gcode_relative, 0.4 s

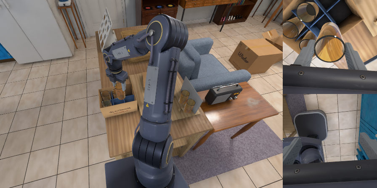R 370 -317 595, 0 0 -100, 0 -100 0, 110. L -6 610 241, 0 0 -100, 71 -70 0, 55. Base. Head 76 52. Camera -11 74 829, 15 60 -78, 97 -25 0

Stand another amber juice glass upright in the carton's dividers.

T1 G91 G1 X-0.4 Y0.3 Z0.2
T2 G91 G1 X-20.0 Y1.9 Z-0.4 A0.0 B0.0 C0.0 S45.0
